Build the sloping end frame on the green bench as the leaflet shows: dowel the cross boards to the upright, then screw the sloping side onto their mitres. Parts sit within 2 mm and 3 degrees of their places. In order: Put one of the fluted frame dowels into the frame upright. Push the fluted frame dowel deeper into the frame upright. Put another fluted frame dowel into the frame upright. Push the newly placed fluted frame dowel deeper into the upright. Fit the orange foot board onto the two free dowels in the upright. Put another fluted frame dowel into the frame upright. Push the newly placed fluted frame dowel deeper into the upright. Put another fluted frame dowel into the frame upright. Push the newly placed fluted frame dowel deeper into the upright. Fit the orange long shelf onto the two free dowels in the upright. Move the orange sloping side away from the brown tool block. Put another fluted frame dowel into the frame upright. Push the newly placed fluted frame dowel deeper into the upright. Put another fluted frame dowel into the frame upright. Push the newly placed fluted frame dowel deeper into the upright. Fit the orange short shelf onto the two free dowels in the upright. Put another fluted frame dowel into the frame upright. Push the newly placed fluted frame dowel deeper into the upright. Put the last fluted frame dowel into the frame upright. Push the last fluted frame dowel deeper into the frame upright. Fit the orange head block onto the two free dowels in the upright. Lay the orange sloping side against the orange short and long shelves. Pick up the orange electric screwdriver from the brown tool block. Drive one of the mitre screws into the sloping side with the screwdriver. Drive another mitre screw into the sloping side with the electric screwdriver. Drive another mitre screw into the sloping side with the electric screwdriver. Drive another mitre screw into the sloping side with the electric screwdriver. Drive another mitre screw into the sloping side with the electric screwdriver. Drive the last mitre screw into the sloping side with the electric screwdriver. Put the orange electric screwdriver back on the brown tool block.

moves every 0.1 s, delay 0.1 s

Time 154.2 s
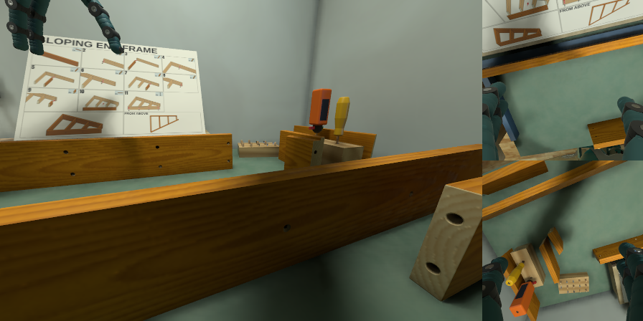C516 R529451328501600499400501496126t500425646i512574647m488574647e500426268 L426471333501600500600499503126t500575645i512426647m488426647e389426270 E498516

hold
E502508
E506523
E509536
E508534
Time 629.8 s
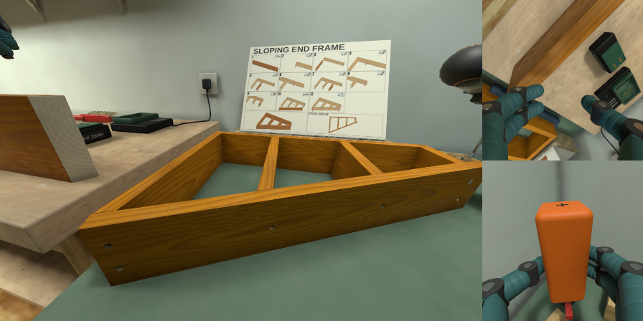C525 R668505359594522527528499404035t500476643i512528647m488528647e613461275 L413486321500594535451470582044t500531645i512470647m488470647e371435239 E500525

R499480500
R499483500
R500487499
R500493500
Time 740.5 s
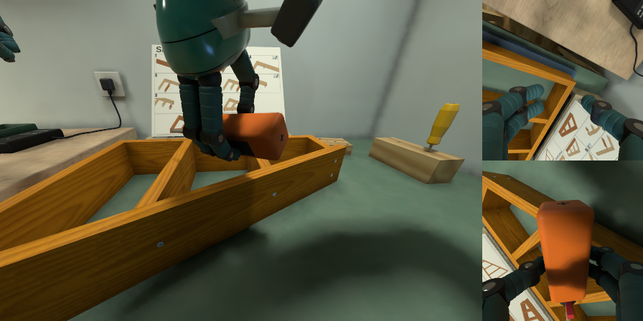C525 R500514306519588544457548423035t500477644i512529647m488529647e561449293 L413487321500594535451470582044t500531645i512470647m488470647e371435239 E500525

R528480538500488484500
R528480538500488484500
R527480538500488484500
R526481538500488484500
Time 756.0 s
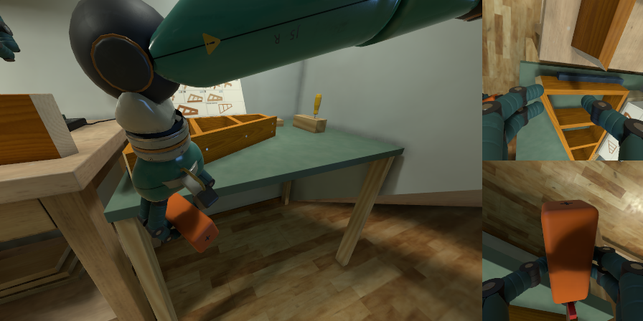C525 R476552305495596528437518425035t500479642i512530648m488531648e551475294 L413486321500594535451470582044t500531645i512470647m488470647e371435239 E500525

hold
Rt500532482
hold
R500499501
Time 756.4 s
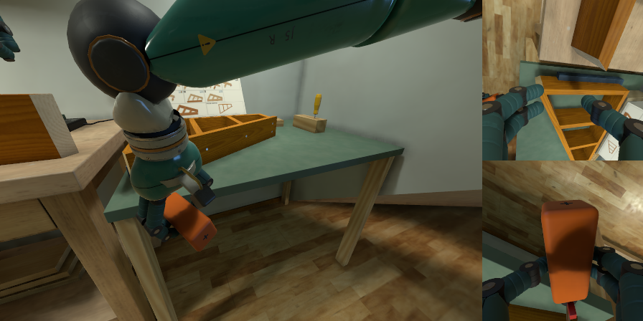C525 R476552305495596528437518425035t500479642i512530648m488531648e551475294 L413486321500594535451470582044t500531645i512470647m488470647e371435239 E500525

R497499503
R495499504
R494499505
R494499505
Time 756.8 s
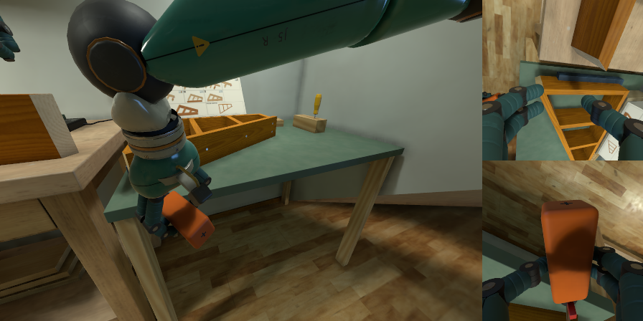C525 R474552306495596528437518425035t500479642i512530648m488531648e550476294 L413486321500594535451470582044t500531645i512470647m488470647e371435239 E500525

R495499504
R496499503
R496498502
R496497503
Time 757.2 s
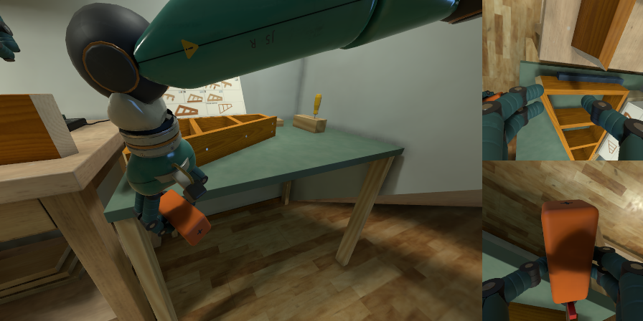C525 R473552308495596527437518425035t500479642i512530648m488531648e548476294 L413486321500594535451470582044t500531645i512470647m488470647e371435239 E500525

R496498503500500501500
R496498503
hold
hold
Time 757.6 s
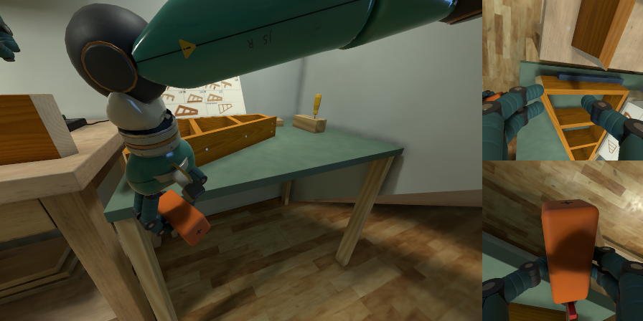C525 R473552308495596527436518425035t500479642i512530648m488531648e547476294 L413486321500594535451470582044t500531645i512470647m488470647e371435239 E500525

hold
R495498504
R494497505
R493497506
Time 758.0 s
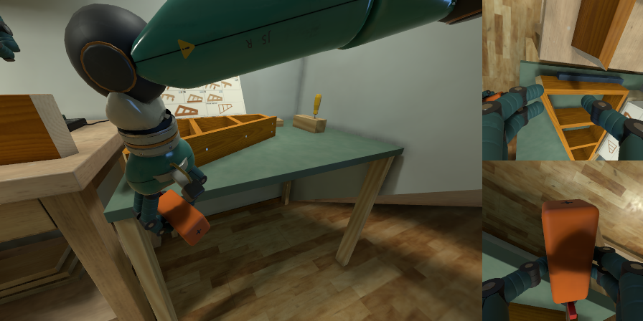C525 R472552308495596527436518425035t500479642i512530648m488531648e547476294 L413486321500594535451470582044t500531645i512470647m488470647e371435239 E500525

R492497506
R492497507t500529487i500467487m500467487
R491496507
hold
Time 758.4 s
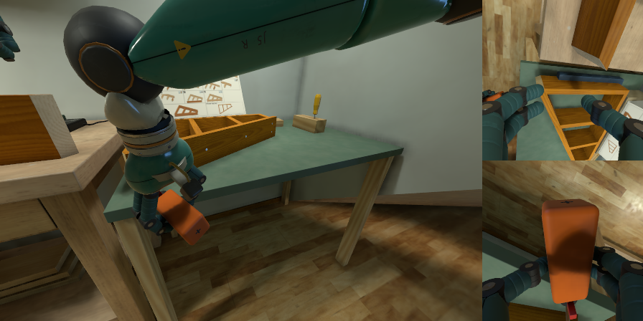C525 R472552308496596527437518425035t500478642i512530648m488530648e546476294 L413486321500594535451470582044t500531645i512470647m488470647e371435239 E500525

hold
R492497507
R492497507
hold
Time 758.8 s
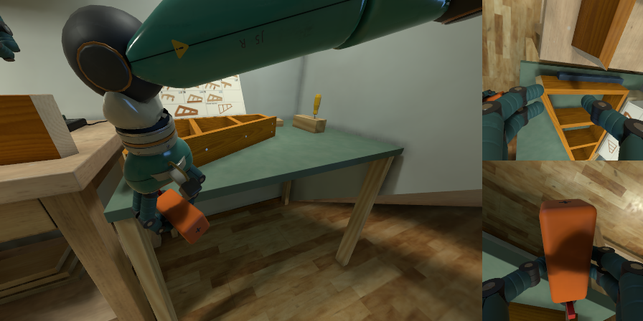C525 R472552309496596527437518425035t500477643i512529648m488530648e546476294 L413486321500594535451470582044t500531645i512470647m488470647e371435239 E500525

hold
hold
hold
hold
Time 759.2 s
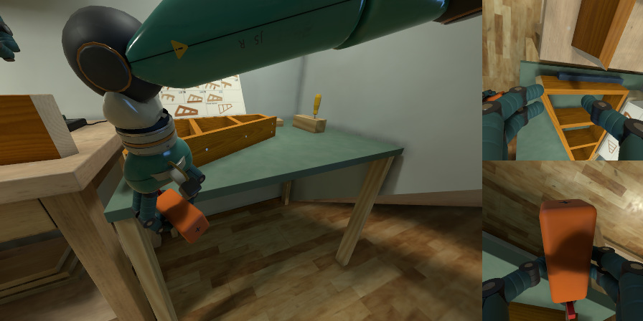C525 R472552309496596527437518425035t500477643i512529648m488530648e546476294 L413486321500594535451470582044t500531645i512470647m488470647e371435239 E500525

R493497506
R492497507
R492497507
R491496508
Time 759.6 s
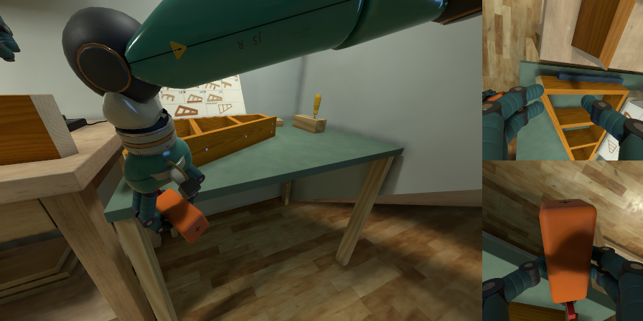C525 R471552309496596527437518425035t500477643i512529648m488530648e545476294 L413486321500594535451470582044t500531645i512470647m488470647e371435239 E500525

hold
R491496508
R490496508
R490496508
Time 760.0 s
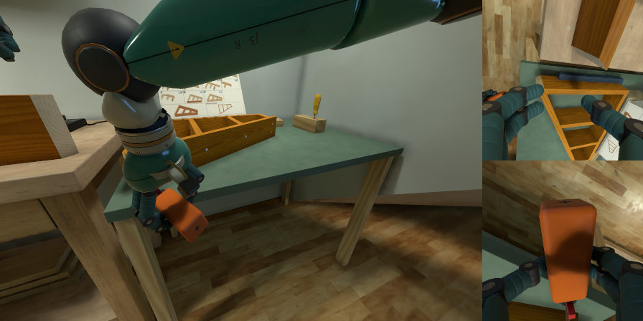C525 R471552309496596527437519425035t500477643i512529648m488530648e545476294 L413486321500594535451469582044t500531645i512470647m488470647e371435239 E500525

R490496509
R490496509
hold
R489496508
